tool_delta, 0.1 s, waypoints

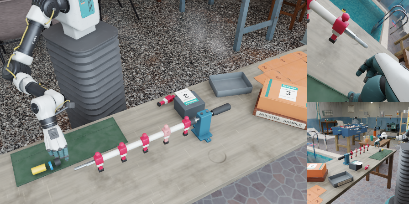R -384 961 755, -1 100 2, 46 2 -89, 24, tips 15 20 124, 15 74 125, 7 44 74, -10 40 65, -22 39 59. Base. Camera 1060, -1 67 74, 100 2 0

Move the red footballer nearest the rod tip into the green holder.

R544550461498500500501t500499500i499500500m500500500r500500500l500500500 B499501500
